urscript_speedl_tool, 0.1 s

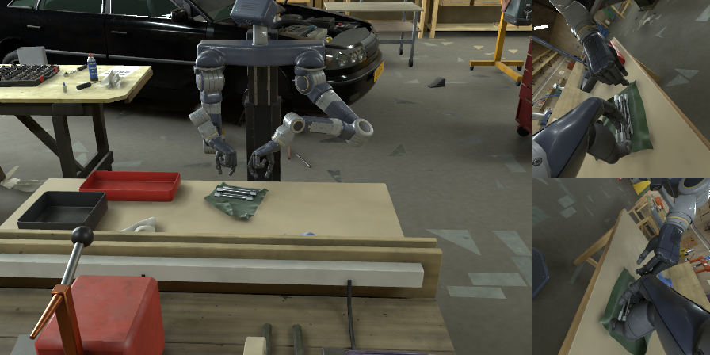R -171 865 1897, -8 97 -25, 96 0 -29, 15, tips 15 26 125, 15 68 125, 6 43 74, -10 40 66, -22 39 60. L -27 852 1839, -6 95 -30, 100 7 1, 27, tips 15 -26 124, 24 -68 125, 6 -68 125, -10 -41 66, -21 -39 60. Base. Camera 1744, 0 43 90, 100 1 0

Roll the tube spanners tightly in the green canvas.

speedl(in_tool([0.000, 0.000, 0.000, 0.00, 0.00, 0.00]), a=5) # right
rq_move(216) # right
set_thumb([0.000, 0.000, 0.000]) # right
set_index([0.000, 0.000, 0.000]) # right
set_middle([0.000, 0.000, 0.000]) # right
set_ring([0.000, 0.000, 0.000]) # right
set_little([0.000, 0.000, 0.000]) # right
speedl(in_tool([0.022, 0.000, 0.022, -0.03, 0.34, 0.48]), a=5) # left
rq_move(182) # left
set_thumb([0.000, 0.000, 0.000]) # left
set_index([0.000, 0.000, 0.000]) # left
set_middle([0.000, 0.000, 0.000]) # left
set_ring([0.000, 0.000, 0.000]) # left
set_little([0.000, 0.000, 0.000]) # left
set_base([0.000, 0.000, 0.00])
